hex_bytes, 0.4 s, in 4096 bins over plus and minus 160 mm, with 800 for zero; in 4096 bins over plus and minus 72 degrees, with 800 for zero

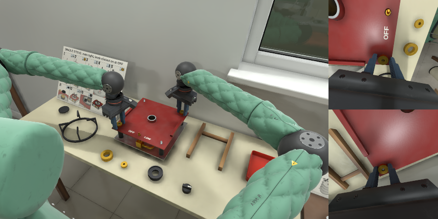R 95 630 765, 0 100 0, -75 0 66, 26. L -188 631 675, 0 100 -1, -60 0 -80, 35. Base. Camera 731, 1 63 78, 100 -2 0

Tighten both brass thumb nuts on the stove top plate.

7FC7F880380080084ED587FA7FC7FE8087F97B2AD5800800800
